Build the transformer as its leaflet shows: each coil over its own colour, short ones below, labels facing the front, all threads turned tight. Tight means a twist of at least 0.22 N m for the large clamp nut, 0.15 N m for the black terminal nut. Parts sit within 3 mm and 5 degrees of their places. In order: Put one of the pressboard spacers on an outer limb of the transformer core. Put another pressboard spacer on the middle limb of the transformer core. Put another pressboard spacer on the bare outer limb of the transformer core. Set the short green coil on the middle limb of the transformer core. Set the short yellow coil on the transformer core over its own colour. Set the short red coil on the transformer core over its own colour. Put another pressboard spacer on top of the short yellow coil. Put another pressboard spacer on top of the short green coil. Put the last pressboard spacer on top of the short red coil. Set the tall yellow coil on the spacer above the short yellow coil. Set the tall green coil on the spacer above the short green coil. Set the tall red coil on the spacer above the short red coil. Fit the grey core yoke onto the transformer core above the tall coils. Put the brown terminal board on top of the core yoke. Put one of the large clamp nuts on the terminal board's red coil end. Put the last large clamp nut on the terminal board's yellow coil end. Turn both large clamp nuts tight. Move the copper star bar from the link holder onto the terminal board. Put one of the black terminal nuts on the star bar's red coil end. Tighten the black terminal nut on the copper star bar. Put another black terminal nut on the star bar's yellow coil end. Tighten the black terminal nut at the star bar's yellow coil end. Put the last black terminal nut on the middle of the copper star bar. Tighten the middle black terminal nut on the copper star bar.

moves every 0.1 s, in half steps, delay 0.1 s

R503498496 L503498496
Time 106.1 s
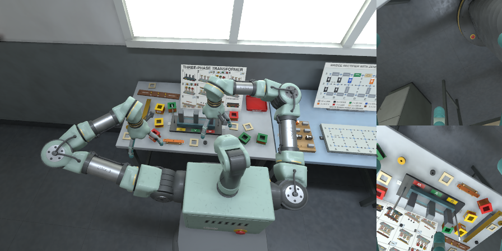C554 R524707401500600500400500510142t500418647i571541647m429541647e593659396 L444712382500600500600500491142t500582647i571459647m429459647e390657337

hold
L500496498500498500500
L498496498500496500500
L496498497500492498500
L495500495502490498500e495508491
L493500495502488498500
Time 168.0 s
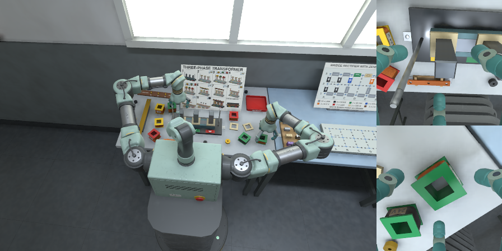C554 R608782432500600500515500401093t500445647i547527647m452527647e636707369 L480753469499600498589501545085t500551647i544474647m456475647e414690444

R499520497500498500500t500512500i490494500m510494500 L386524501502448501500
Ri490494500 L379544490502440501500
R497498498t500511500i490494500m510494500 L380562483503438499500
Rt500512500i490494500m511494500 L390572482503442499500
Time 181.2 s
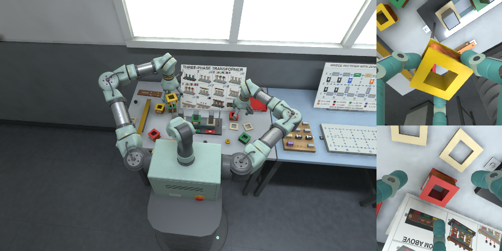C554 R574771469495600507401494510085t500449647i544526646m456525646e616710406 L474724464500600500597500476058t500538647i527483646m464480646e410670435

L539592509499548497500
L522606506501544498500
L509598501500534500500t499486496m518515494
L501574498500522500500
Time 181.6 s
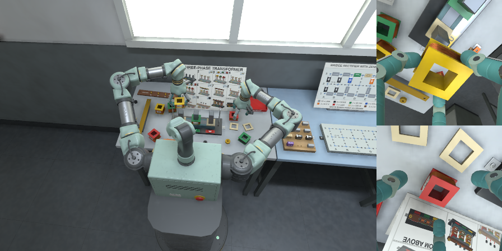C554 R574771469495600507401494510085t500449647i544526646m456525646e616710406 L483739466500600500585500447058t500538646i528483646m465479646e417678441

L499540497501512498500
L499514497501504498500t499486496i492504497m516514494
hold
L498496496
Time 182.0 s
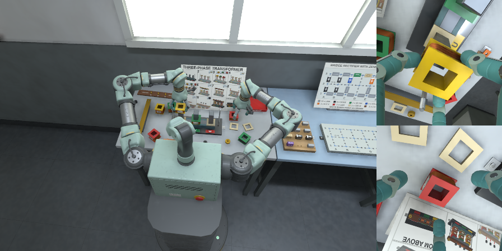C554 R574771469495600507401494510085t500449647i544526646m456525646e617710406 L484749466500600500579500438058t500538646i528483646m465480646e417684443

hold
hold
L497500498
L497504498
L495510497503500499500
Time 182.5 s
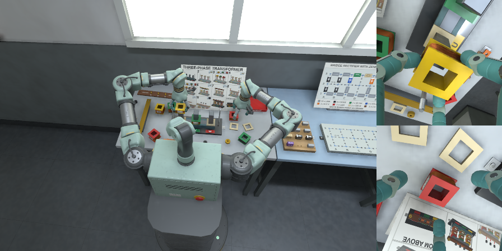C554 R574771469495600507401494510085t500449647i544526646m456525646e617710406 L483749466500600500579500439058t500538646i528483646m465480646e417684443

L496514495
L498516496t499486496i492503498m516515494
L499518497501498498500
L498530499
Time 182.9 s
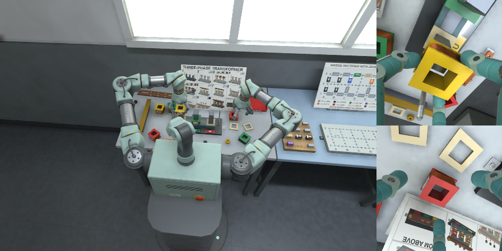C554 R574771469495600507401494510085t500449647i544526646m456525646e617710406 L483753466501600501579500439058t500538646i528483646m465480646e416686443

L497544498
L498560496
L498566496
L498566499
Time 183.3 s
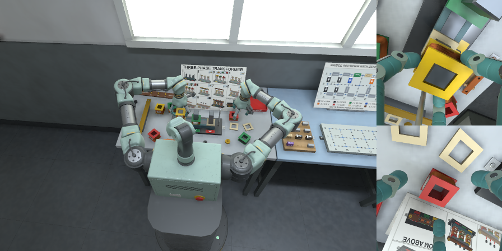C554 R574771469495600507401494510085t500449647i544526646m456525646e617710406 L483762466501600501579500439058t500538646i528483646m465480646e416691445

L498556499
L498542499
L498528496t499490497i495502498m513511496
L498514496t500496499i498501499m504504499
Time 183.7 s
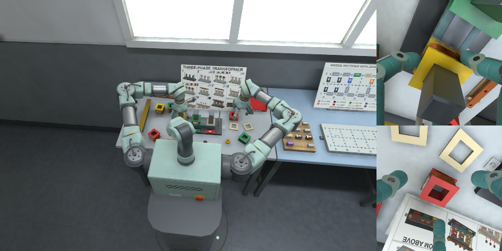C554 R574771469495600507401494510085t500449647i544526646m456525646e616710406 L483773466501600501579500439058t500538646i528483646m465480646e416698446

Lt500501500i501500500m499500500
Lt500502500i502499500m498499500
Lt500503500i503498500m497499500
Lt500504500i504497500m496498500
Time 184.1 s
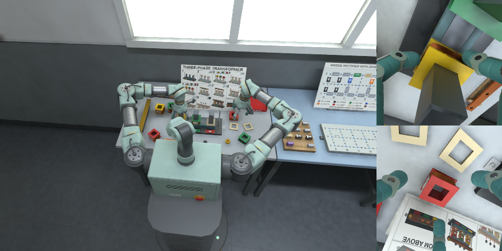C554 R574771469495600507401494510085t500449647i544526646m456525646e617710406 L483774466501600501579500439062t500540647i530482646m463478646e416700446

Lt500506500i509495500m494497500
Lm497498500
Lm500501500
Lm501501500
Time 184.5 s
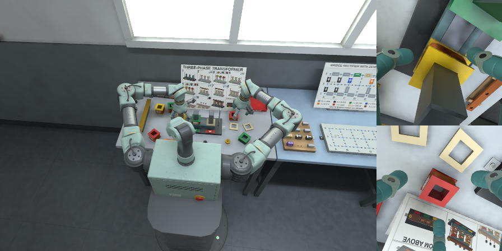C554 R574771469495600507401494510085t500449647i544526646m456525646e616710406 L483774466501600501579500439076t500546646i538478646m459476646e416700446

hold
hold
L498496499i501500501
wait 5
L497500498
hold
hold
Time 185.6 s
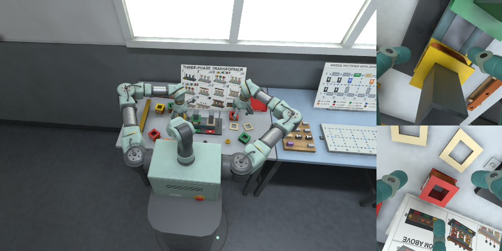C554 R574771469495600507401494510085t500449647i544526646m456525646e617710406 L483774466501600501579500439077t500546647i540477647m459477646e416700446

L499498497
hold
R499496497500496500500t500503500i497498501m503498500 L499492497
R497488498501484498500t500504500i495497500m505497500 L499474497
R490480501500466496500t500503500i498498500m503499500 L499446497
R479480504501442494500t500505500i494496500m506497500 L497410498
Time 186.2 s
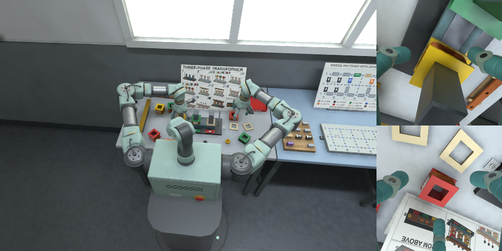C554 R574770469495600507400494507081t500451647i542524647m458524647e616710406 L483773466501600501579500439077t500546647i540477647m459477646e416699446

R471486506501422494500t500501500i501500500m499500500 L494382499
R471496511502410492500t500499500m499500500 L484370495
R478508515501404491500 L474376494
R487516518501402491500i501501500m499501500 L454410492
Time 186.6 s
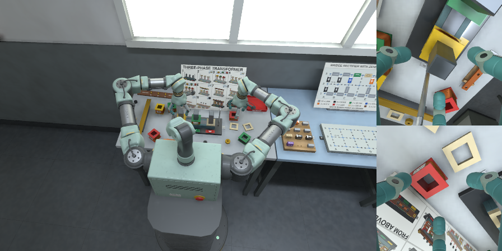C554 R570768470496600505407498462076t500454647i540523646m460523647e613706409 L482754466501600502579500439077t500546647i540477647m459477646e414687443

R494520518500402493500 L436452491
R500520516499404495500 L415506490
R504520516499404495500 L399544490
R505522515500402496500 L385564495499500502500
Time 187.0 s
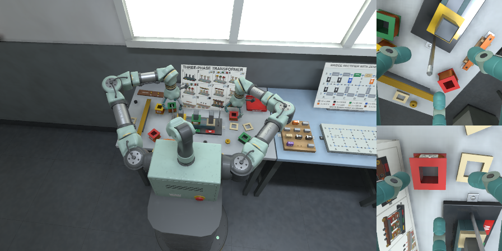C554 R569772474498600503447501415078t500452647i541524646m459524647e609705413 L471743465501600502579500439077t500546647i540477647m459477646e405680438

R505524515500404496500 L375564504
R506524513499408497500 L368556511499498502500
R506526513499416497500 L366546519
R505536507499434497500 L365536525499498502500
